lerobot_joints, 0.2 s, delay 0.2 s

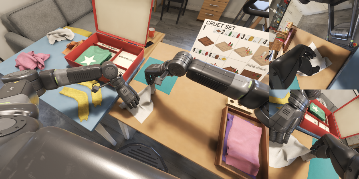R joints 75 18 -87 92 68 -51 10, 460 82 105, 0 0 -100, 41 91 0, 0, tips 14 42 125, 22 52 126, 3 50 127, -13 47 122, -28 49 109. L joints 48 55 -68 111 93 -65 -80, 341 166 32, 18 -4 -98, 51 86 6, 37, tips 15 -21 124, 21 -73 125, 4 -73 125, -13 -74 122, -28 -75 109. Torso joints 291. Base. Head 20 54. Camera 81 27 608, 51 20 -84, 34 -94 -1
{"right_j1.pos": 75.3, "right_j2.pos": 18.0, "right_j3.pos": -87.2, "right_j4.pos": 91.6, "right_j5.pos": 67.7, "right_j6.pos": -51.2, "right_j7.pos": 9.7, "right_grip.pos": 0, "right_thumb_x.pos": 14.0, "right_thumb_y.pos": 41.9, "right_thumb_z.pos": 125.2, "right_index_x.pos": 21.8, "right_index_y.pos": 51.9, "right_index_z.pos": 126.0, "right_middle_x.pos": 3.4, "right_middle_y.pos": 50.2, "right_middle_z.pos": 127.1, "right_ring_x.pos": -12.7, "right_ring_y.pos": 46.8, "right_ring_z.pos": 121.8, "right_little_x.pos": -27.6, "right_little_y.pos": 49.0, "right_little_z.pos": 109.5, "left_j1.pos": 48.1, "left_j2.pos": 55.1, "left_j3.pos": -67.9, "left_j4.pos": 110.8, "left_j5.pos": 92.6, "left_j6.pos": -65.4, "left_j7.pos": -80.2, "left_grip.pos": 38, "left_thumb_x.pos": 15.0, "left_thumb_y.pos": -21.5, "left_thumb_z.pos": 123.9, "left_index_x.pos": 21.0, "left_index_y.pos": -72.7, "left_index_z.pos": 125.0, "left_middle_x.pos": 4.1, "left_middle_y.pos": -73.3, "left_middle_z.pos": 125.0, "left_ring_x.pos": -12.7, "left_ring_y.pos": -73.7, "left_ring_z.pos": 121.9, "left_little_x.pos": -27.7, "left_little_y.pos": -75.3, "left_little_z.pos": 109.0, "t1.pos": 290.6, "forward.pos": 0.0, "left.pos": 0.0, "turn_left.pos": 0.0, "pan.pos": 20.1, "tilt.pos": 54.3}

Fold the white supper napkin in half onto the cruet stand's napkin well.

{"right_j1.pos": 75.3, "right_j2.pos": 18.0, "right_j3.pos": -87.2, "right_j4.pos": 91.6, "right_j5.pos": 67.7, "right_j6.pos": -51.2, "right_j7.pos": 9.7, "right_grip.pos": 0, "right_thumb_x.pos": 17.6, "right_thumb_y.pos": 65.1, "right_thumb_z.pos": 115.9, "right_index_x.pos": 20.3, "right_index_y.pos": 38.6, "right_index_z.pos": 121.0, "right_middle_x.pos": 4.7, "right_middle_y.pos": 40.9, "right_middle_z.pos": 122.7, "right_ring_x.pos": -12.7, "right_ring_y.pos": 46.7, "right_ring_z.pos": 121.8, "right_little_x.pos": -27.5, "right_little_y.pos": 49.0, "right_little_z.pos": 109.5, "left_j1.pos": 46.5, "left_j2.pos": 54.2, "left_j3.pos": -67.5, "left_j4.pos": 107.7, "left_j5.pos": 95.1, "left_j6.pos": -64.4, "left_j7.pos": -84.3, "left_grip.pos": 38, "left_thumb_x.pos": 15.3, "left_thumb_y.pos": -20.9, "left_thumb_z.pos": 123.7, "left_index_x.pos": 21.0, "left_index_y.pos": -72.8, "left_index_z.pos": 125.0, "left_middle_x.pos": 4.1, "left_middle_y.pos": -73.2, "left_middle_z.pos": 125.0, "left_ring_x.pos": -12.7, "left_ring_y.pos": -74.4, "left_ring_z.pos": 121.9, "left_little_x.pos": -27.7, "left_little_y.pos": -75.1, "left_little_z.pos": 109.0, "t1.pos": 290.6, "forward.pos": 0.0, "left.pos": 0.0, "turn_left.pos": 0.0, "pan.pos": 20.0, "tilt.pos": 54.3}
